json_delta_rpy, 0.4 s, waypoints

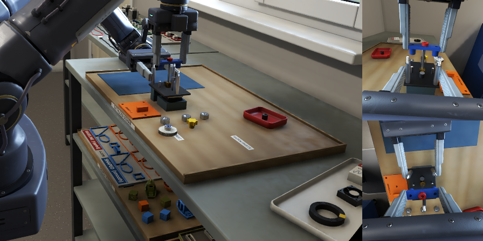R 510 80 130, 0 0 -100, 100 0 0, 61. L 510 116 80, 0 -99 -13, -100 1 0, 65. Camera 37 -844 405, 45 80 -39, 88 -46 8

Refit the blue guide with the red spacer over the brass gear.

{"right": {"position": {"x": 0.3, "y": -0.1, "z": -12.6}, "rotation": {"roll": 0.0, "pitch": -0.1, "yaw": 0.0}, "grip": 0.47}, "left": {"position": {"x": 0.0, "y": 0.2, "z": -1.6}, "rotation": {"roll": 0.2, "pitch": 0.0, "yaw": 0.0}, "grip": 0.50}}
